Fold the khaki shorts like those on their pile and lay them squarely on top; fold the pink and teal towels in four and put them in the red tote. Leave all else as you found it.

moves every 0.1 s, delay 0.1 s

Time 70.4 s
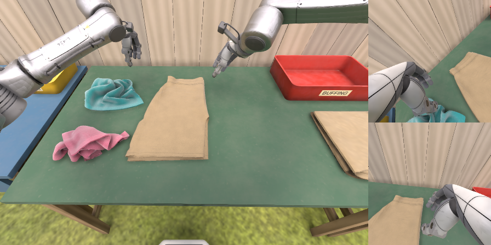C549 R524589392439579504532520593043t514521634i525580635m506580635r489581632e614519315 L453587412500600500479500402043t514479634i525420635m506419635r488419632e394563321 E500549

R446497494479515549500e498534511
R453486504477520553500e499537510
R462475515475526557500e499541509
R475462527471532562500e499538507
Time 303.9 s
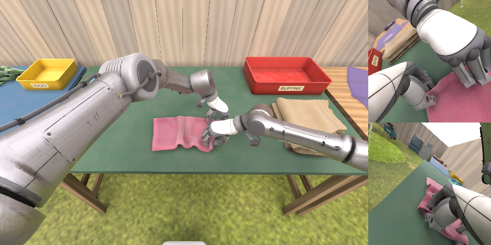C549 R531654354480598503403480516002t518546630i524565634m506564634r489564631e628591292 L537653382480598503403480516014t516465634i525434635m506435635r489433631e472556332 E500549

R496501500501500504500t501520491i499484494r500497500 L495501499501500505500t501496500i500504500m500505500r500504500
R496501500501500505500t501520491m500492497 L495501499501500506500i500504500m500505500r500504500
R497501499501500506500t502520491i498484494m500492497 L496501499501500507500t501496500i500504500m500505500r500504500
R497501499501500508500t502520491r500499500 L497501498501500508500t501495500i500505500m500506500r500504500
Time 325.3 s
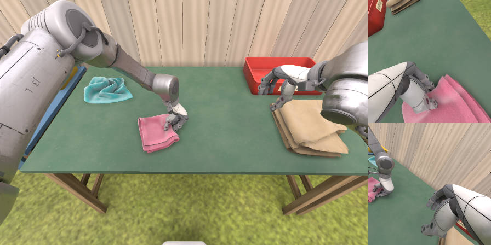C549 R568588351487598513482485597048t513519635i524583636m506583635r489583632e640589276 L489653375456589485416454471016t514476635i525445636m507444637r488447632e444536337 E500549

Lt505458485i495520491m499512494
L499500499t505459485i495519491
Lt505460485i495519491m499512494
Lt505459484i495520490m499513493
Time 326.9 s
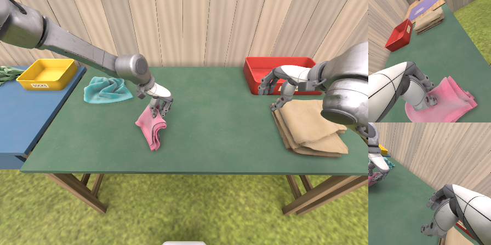C549 R568588351487598513482485597048t513519635i524583636m506583635r489583632e640589276 L476625375481598493410480461009t515470635i526446636m510444638r488445633e409519327 E500549

L477468501503496492500t505460484
L478469503503496493500t505460484
L478469505502495495500t505460484
L478470507502494496500t505460484
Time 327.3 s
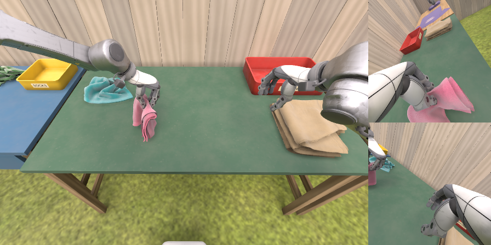C549 R568588351487598513482485597048t513519635i524583636m506583635r489583632e640589276 L467612377492600496411491455009t515470635i526446636m510443638r488445633e395515318 E500549

L478469509502493496500t505460484
L478470511502493496500t505460484
L477472512502494496500t505460484
L476474512502494497500t505460484
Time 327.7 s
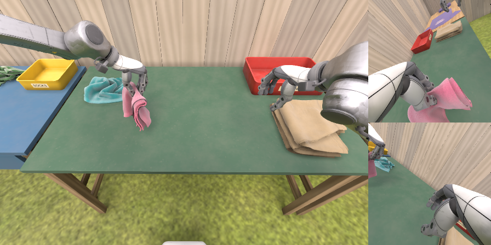C549 R568588351487598513482485597048t513519635i524583636m506583635r489583632e640589276 L457599383498600499416498446009t515470635i526446636m510443638r488445633e387512311 E500549

L475475512502493497500t505460484
L474477513501491498500t505460484
L473479514500491500500t505460484
L473480514500491500500t505460484
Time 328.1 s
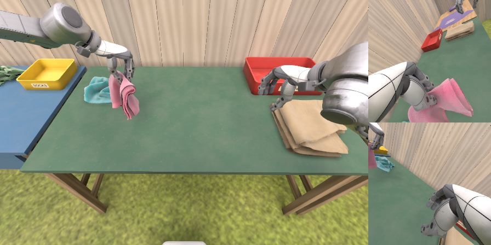C549 R568588351487598513482485597048t513519635i524583636m506583635r489583632e641589276 L447591388500600499422500438009t515470635i526446636m510443638r488445633e383509306 E500549

L473481515500490500500t505460484
L474485514500491500500t505460484
L477487512501492501500t505460484
L482490509501494501500t505460484
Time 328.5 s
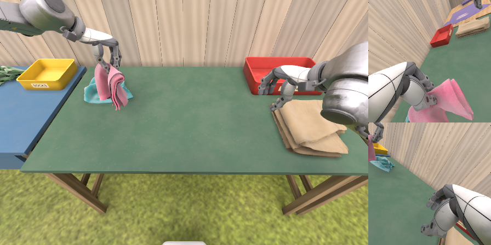C549 R568588351487598513482485597048t513519635i524583636m506583635r489583632e641589276 L437584394501600500430500428009t515470635i526446636m510443638r488445633e382507304 E500549

L488493506500496500500t505460484
L494497502500498500500t505460484
Lt505460484
Lt505460484
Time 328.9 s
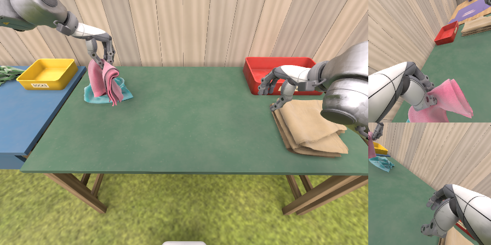C549 R568588351487598513482485597048t513519635i524583636m506583635r489583632e641589276 L433583396500600500433500426009t515470635i526446636m510443638r488445633e382507303 E500549

Lt505460484
Lt505460484
L500499499500499500500t505460484
L501499499t505460484
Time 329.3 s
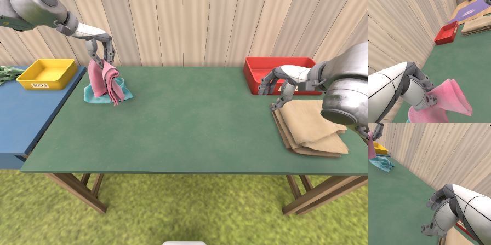C549 R568588351487598513482485597048t513519635i524583636m506583635r489583632e641589276 L433583396500600500433500426009t515470635i526446636m510443638r488445633e382507303 E500549

Lt505460484
Lt505460484
Lt505460484
Lt505460484
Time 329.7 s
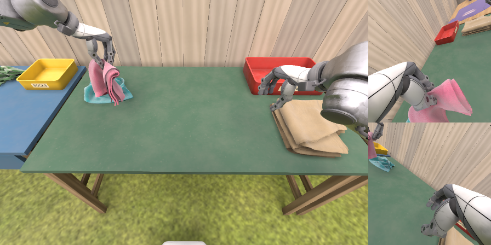C549 R568588351487598513482485597048t513519635i524583636m506583635r489583632e641589276 L433583396500600500433500426009t515470635i526446636m510443638r488445633e382506303 E500549

Lt505460484
Lt505460484
Lt505460484
Lt505460484
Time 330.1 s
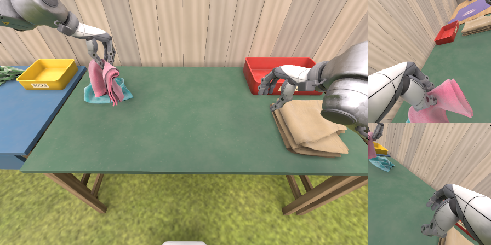C549 R568588351487598513482485597048t513519635i524583636m506583635r489583632e641589276 L433583396500600500433500426009t515470635i526446636m510443638r488445633e382506303 E500549

Lt505460484
Lt505460484
Lt505460484 B501498498
Lt505460484 B505492495
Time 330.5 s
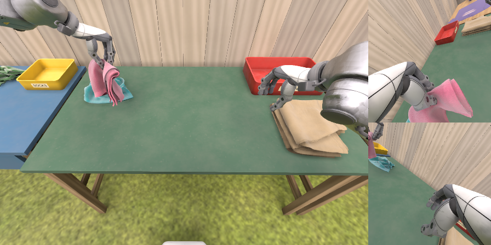C549 R568587351487598513482485597048t513519635i524583636m506583635r489583632e641589276 L434583396501600500433500426009t515470635i526446636m510443638r488445633e382506303 E500549

Lt505460484 B510484489
Lt505460484 B515476483
Lt505460484 B519468478
Lt505460484 B523461473
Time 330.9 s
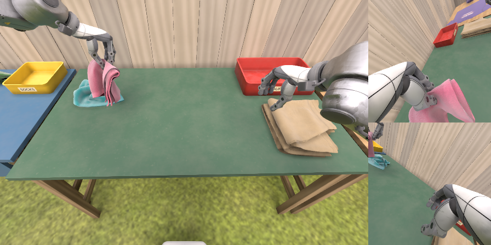C549 R568588352487598513482485597048t513519635i524583636m506583635r489583632e639589276 L434583397501600500433500426009t515470635i526446636m510443638r488445633e380507302 E500549

Lt505460484 B526455469
Lt505460484 B529449465
Lt505460484 B531445462
Lt505460484 B533441460
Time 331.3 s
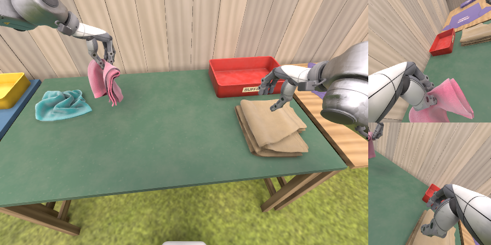C549 R568587351487598513482485597048t513519635i524583636m506583635r489583632e641589276 L434583396501600500433500426008t515470635i526446636m510444638r488446633e383506304 E500549

Lt505460484 B534439458
Lt505460484 B535438457
Lt505460484 B535438457
Lt505460484 B534439458
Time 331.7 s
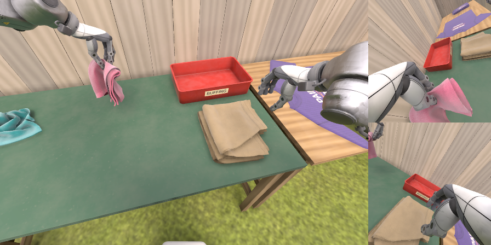C549 R568588351487598513482485597048t513519635i524583636m506583635r489583632e636589276 L433583396500600499433500425008t515470635i526446636m510444638r488446633e377506299 E500549

Lt505460484 B533441459
Lt505460484 B531445462
Lt505460484 B529450465
L499499498t505460484 B526456469
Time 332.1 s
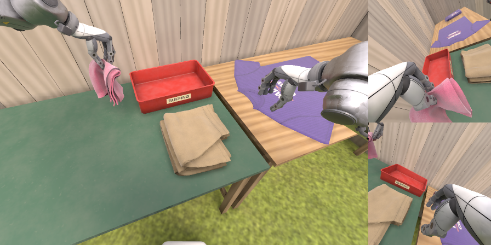C549 R568588351487598513482485597048t513519635i524583636m506583635r489583632e637589275 L433583396500600499433500425008t515470635i526446636m510444638r488446633e378506300 E500549

L498499498501501500500t505460484 B523462473
Lt505460484 B519468478
Lt505460484 B514476483
Lt505460484 B509484489
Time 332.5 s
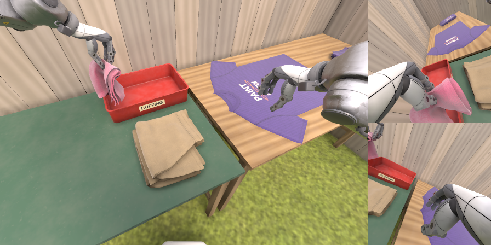C549 R567588351487598513482485597048t513519635i524583636m506583635r489583632e640589275 L433583396500600500433500426008t515469635i526446636m510444638r488446633e381506302 E500549

Lt505460484 B505492495
Lt505460484
Lt505460484
Lt505460484
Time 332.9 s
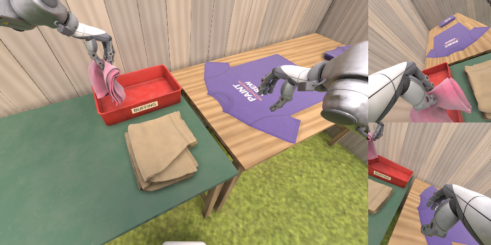C549 R568587351487598513482485597048t513519635i524583636m506583635r489583632e641589276 L434583396500600500433500426008t515469635i526446636m510444638r488446633e382506303 E500549

L501499499t505460484
Lt505460484
Lt505460484
Lt505460484
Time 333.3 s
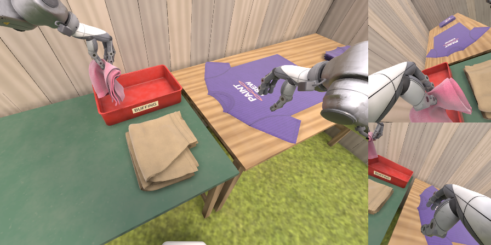C549 R568588351487598513482485597048t513519635i524583636m506583635r489583632e640589276 L433583396500600500433500426008t515469635i526446636m510444638r488446633e382506303 E500549

Lt505460484
Lt505460484
Lt505460484
Lt505460484
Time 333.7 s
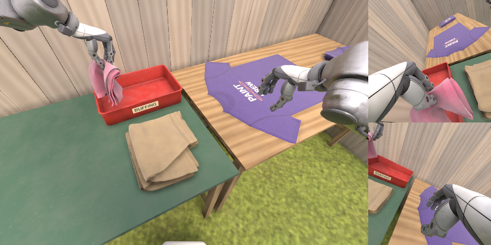C549 R568588351487598513482485597048t513519635i524583636m506583635r489583632e641589276 L434583396500600500433500426008t515469635i526446636m510444638r488446633e382506303 E500549

L500499498t505460484
L497499497t505460484 B500500499
L494499496500500500500t505460484 B501499497
L492499494500499500500t505460484 B502498494
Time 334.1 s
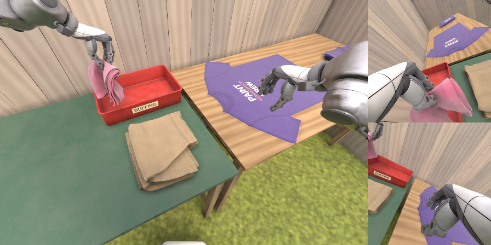C549 R568588351487598513482485597048t513519635i524583636m506583635r489583632e641589276 L432583396500600500433500426008t515469635i526446636m510444638r488446633e381506303 E500549

L490498493t505460484 B502498492
L487498492500499500500t505460484 B502498491
L483499490500498500500t505460484 B503497489
L480499487500497500500t505460484 B504496487
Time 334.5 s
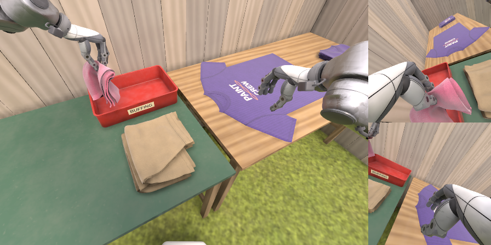C549 R568587351487598513482485597048t513519635i524583636m506583635r489583632e640589277 L426583392500600500436500423008t515469635i526446636m510444638r488446633e377506298 E500549

L478499486500497500500t505460484 B504496485
L477498485500497500500t505460484 B505495484
L474498483500497500500t505460484 B505495482
L472499482500497500500t505460484 B505494481
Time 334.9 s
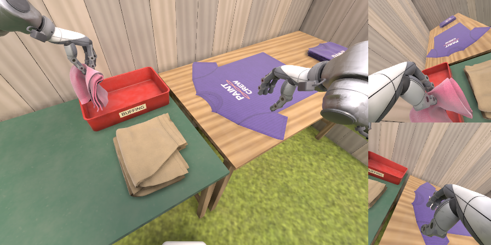C549 R568588351487598513482485597048t513519635i524583636m506583635r489583632e640589277 L415583386500600500440501420008t515469635i526446636m510444638r488446633e371506289 E500549

L471499480500497500500t505460484 B505494480
L470498478500496500500t505460484 B506494479
L470499477499496501500t505460484 B507494477
L468499476499496501500t505460484 B507494476
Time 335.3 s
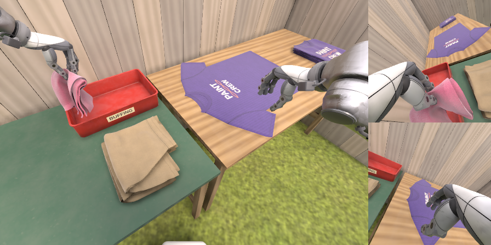C549 R568587352487598513482485597048t513519635i524583636m506583635r489583632e641589276 L404583379500600500444501417008t515469635i526446636m510444638r488446633e365507280 E500549

L468499476500496500500t505460484 B507493476
L467499474500496500500t505460484 B506493476
L467498472500495500500t505460484 B507493476
L469498471499495500500t505460484 B507493475
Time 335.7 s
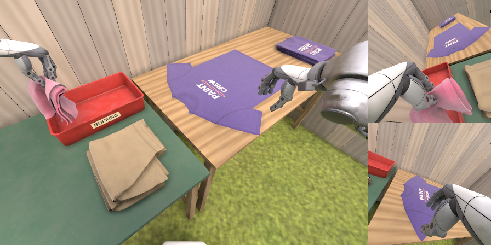C549 R568587352487598513482485597048t513519635i524583636m506583635r489583632e640589277 L388583367500600501452501412008t515469635i526446636m510444638r488446633e357510264 E500549

L469499471499496500500t505460484 B507493475
L470499473500496500500t505460484 B506493475
L471498471500495500500t505460484 B507493476
L472498471499496500500t505460484 B507493476
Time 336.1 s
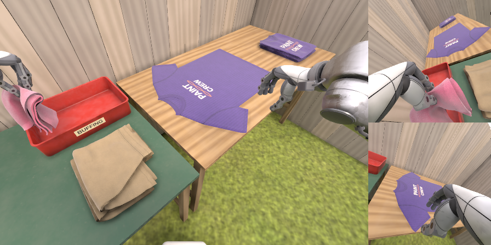C549 R568588352487598513482485597048t513519635i524583636m506583635r489583632e640589277 L375583355501600501458501409008t515469635i526446636m510444638r488446633e353516249 E500549

L473498472499496501500t505460484 B506493477
L475499473500496501500t505460484 B506494478
L477499472500496500500t505460484e496519473 B506494479
L478499474500497500500t505460484e497520475 B506494480
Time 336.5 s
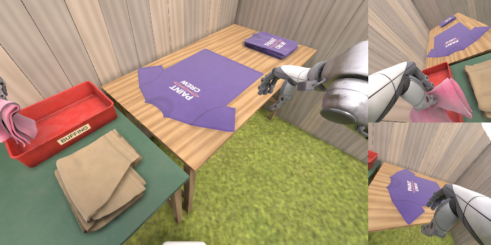C549 R568588352487598513482485597048t513519635i524583636m506583635r489583632e641589276 L365583345500600501463501407008t515469635i526446636m510444638r488446633e351524238 E500549

L480499476499497500500t505460484e498519479 B505495482
L482498477499497500500t505460484e500514481 B505496483
L484498479500497500500t505460484e501511482 B504496484
L486499481500498500500t505460484e501510484 B504496486
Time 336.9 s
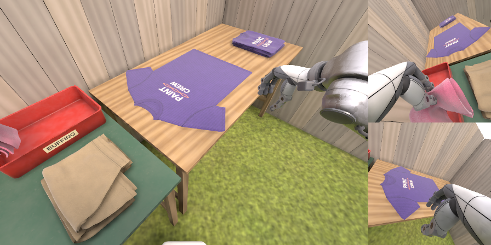C549 R568587352487598513482485597048t513519635i524583636m506583635r489583632e641589277 L357582336500600500468501405008t515469635i526446636m510444638r488446633e351531228 E500549

L489498484500498500500t505460484e501508488 B503496488
L491498486t505460484e501506489 B503497490
L492499488499499501500t505460484e501505491 B502497492
L494499490t505460484e501503494 B502498494
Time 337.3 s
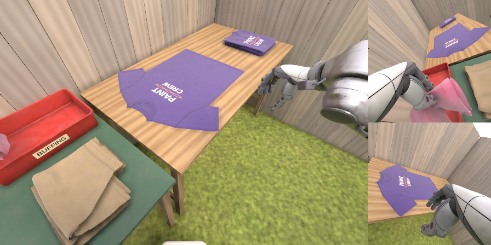C549 R568587352487598513482485597048t513519635i524583636m506583635r489583632e640589277 L351582330500600500471500404008t515469635i526446636m510444638r488446633e351535222 E500549

L496499493500499500500t505460484e500504498 B501499495
L499498496t505460484
Lt505460484
Lt505460484
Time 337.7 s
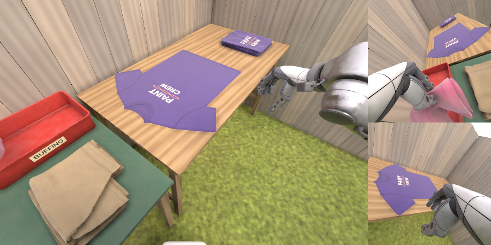C549 R568588352487598513482485597048t513519635i524583636m506583635r489583632e641590276 L351584329500600500472500404008t515469635i526446636m510444638r488446633e351537221 E500549

Lt505460484
Lt505460484
Lt505460484
Lt505460484
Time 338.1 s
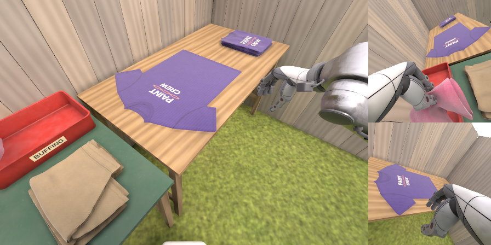C549 R568588352487598513482485597048t513519635i524583636m506583635r489583632e641590276 L351584329500600500472500404008t515469635i526446636m510444638r488446633e351537221 E500549

Lt505460484
Lt505460484
Lt505460484
Lt505460484
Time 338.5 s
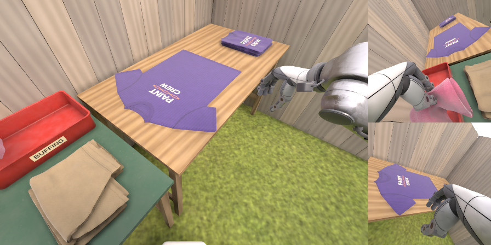C549 R568588352487598513482485597048t513519635i524583636m506583635r489583632e641590276 L351584329500600500472500404008t515469635i526446636m510444638r488446633e351537221 E500549

Lt505460484
Lt505460484
Lt505460484
Lt505460484
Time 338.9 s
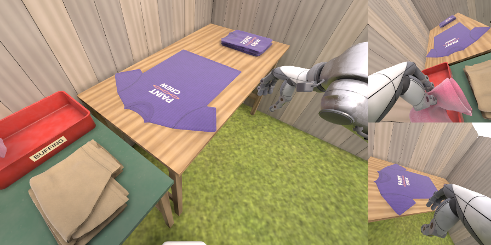C549 R568588352487598513482485597048t513519635i524583636m506583635r489583632e641590276 L351584329500600500472500404008t515469635i526446636m510444638r488446633e351537221 E500549

Lt505460484 E508497
Lt505460484 E531491
Lt505460484 E564481
Lt505460484 E598472
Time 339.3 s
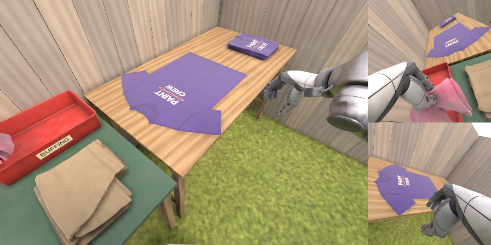C547 R580589344489598514492485598048t513519635i524583636m506583635r489583632e645590262 L361584344500600500462500407008t515469635i526446636m510444638r488446633e351538236 E506547

Lt505460484 E621465
Lt505460484 E628463
Lt505460484 E617466
Lt505460484 E589474
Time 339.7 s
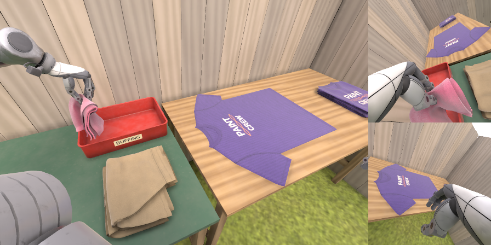C538 R625592290497598518541485590048t513519635i524583636m506583635r489583632e641593187 L434587396500600500422500438008t515469635i526446636m510444638r488446633e372541307 E535539

Lt505460484 E553485
Lt505460484
Lt505460484
Lt505460484
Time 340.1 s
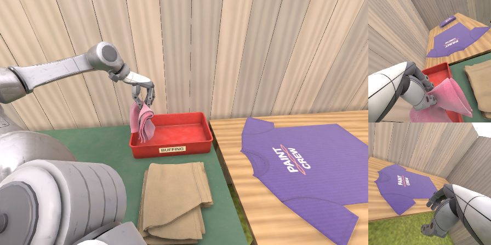C536 R634593267500598518556485581048t513519635i524583636m506583635r489583632e631594162 L465588405500600500412500453008t515469635i526446636m510444638r488446633e389542329 E546536

Lt505460484
Lt505460484
Lt505460484
L500498500500501500500t505460484
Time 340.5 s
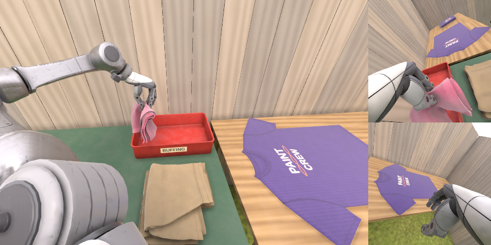C535 R634593266500598518557485581048t513519635i524583636m506583635r489583632e631594161 L465588405500600500412500453008t515469635i526446636m510444638r488446633e389542329 E546536

L499498504500502500500t505460484
L497499510500504500500t505460484e507490509
L496500517500507500500t505460484e511483513
L495502522501508500500t505460484e515477516
